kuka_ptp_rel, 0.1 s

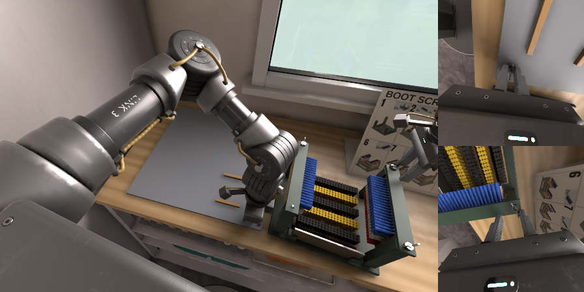R joints 113 29 -127 87 -66 21 -128, 587 -299 181, 0 0 -100, 100 6 0, 36. L joints 93 -1 -120 110 -61 -7 114, 391 34 23, 0 1 -100, 100 10 0, 14. Torso joints 736. Base. Camera 123 30 629, 61 25 -76, 38 -93 0

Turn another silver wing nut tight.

R: PTP_REL {A1 0.37, A2 0.91, A3 0.41, A4 2.31, A5 -0.08, A6 -0.78, A7 -1.72}
R: GRIP(35.8)
L: PTP_REL {A1 0.05, A2 0.04, A3 0.03, A4 0.10, A5 -0.01, A6 0.00, A7 0.05}
L: GRIP(0.0)
